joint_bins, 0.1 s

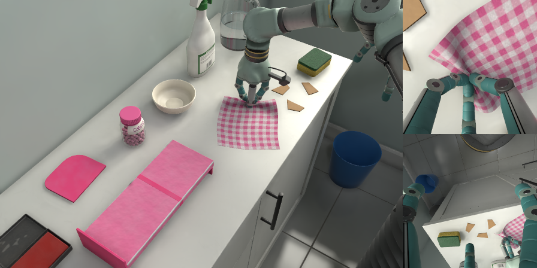R joints 103 1 -87 87 -116 115 139, 444 83 975, 0 0 -100, 0 100 0, 142, tips 0 -82 147, 71 41 147, -71 41 147. L joints 103 -8 129 70 38 74 93, 576 367 814, -5 2 -100, -95 32 5, 0, tips 0 7 146, 6 -7 145, -6 -6 145. Torso joints 278. Camera -219 665 1593, 66 -13 -74, -19 -98 0

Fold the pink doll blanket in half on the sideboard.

128 128 128 129 128 128 129 255 128 128 128 128 128 128 128 128 128 134 127 130 138 135 122 121 0 128 128 128 128 128 128 128 128 128 128
